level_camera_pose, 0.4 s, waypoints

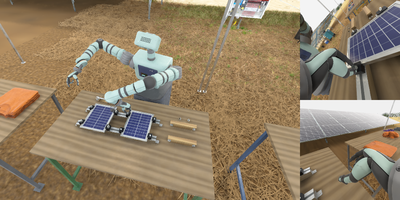R -600 776 954, 22 71 -66, -95 1 -31, 35, tips 13 7 105, 13 71 105, 5 36 62. L -150 887 770, 5 100 2, -97 5 -23, 2, tips 13 -29 104, 15 -49 105, 6 -38 53. Base. Camera 966, 2 70 72, 100 -3 0
R350694489522571434405501469035t500500500i500500500m500500500 L463722442505600502403505477002t500500500i500500500m500500500 B500500500

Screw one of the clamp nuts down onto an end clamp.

L463722442505600497414506551001t502486495i502515494m500500499
